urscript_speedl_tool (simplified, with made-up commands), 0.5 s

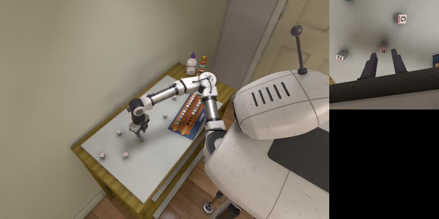R -123 880 573, 0 100 0, 58 0 82, 33. Base. Camera 967, 1 76 65, 100 -1 0

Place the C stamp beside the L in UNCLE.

speedl(in_tool([0.108, -0.252, 0.003, 0.00, 0.00, 1.29]), a=5)
rq_move(177)
set_base([0.000, 0.000, 0.000])
